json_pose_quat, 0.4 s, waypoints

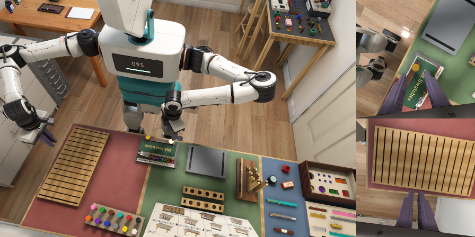R 433 -341 156, 0 0 -100, 100 -5 0, 10. L 294 171 168, 0 0 -100, 81 59 0, 40. Base. Camera 743 226 1032, -53 -4 -85, -16 99 5
{"right": {"position": [0.433, -0.341, 0.156], "rotation": [0.000, -0.723, -0.691, 0.000], "gripper": 0.010}, "left": {"position": [0.294, 0.171, 0.168], "rotation": [0.001, -0.455, -0.891, 0.000], "gripper": 0.040}, "base": [0.000, 0.000, 0.000]}

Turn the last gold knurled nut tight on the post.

{"done": true}
